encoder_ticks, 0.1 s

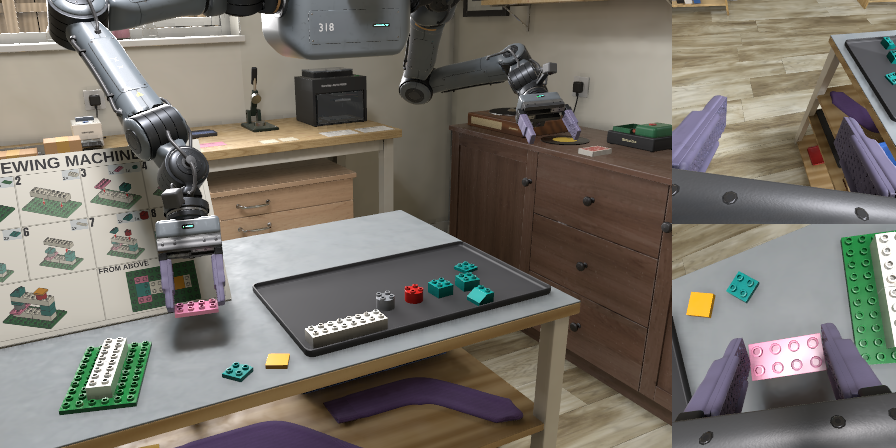R joints 66 76 -107 99 -14 -28 -72, 507 -485 77, 60 -12 -79, -19 -98 0, 63. L joints -43 9 55 135 -66 -5 -146, 295 395 202, 82 -27 -51, -34 -94 -5, 94. Torso joints 656. Base. Camera 1356 -631 471, -86 39 -32, 42 91 -3
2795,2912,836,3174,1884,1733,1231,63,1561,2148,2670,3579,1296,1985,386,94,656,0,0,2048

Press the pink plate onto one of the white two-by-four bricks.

2777,2941,841,3118,1910,1795,1212,53,1561,2148,2670,3579,1297,1985,386,94,656,0,0,2048
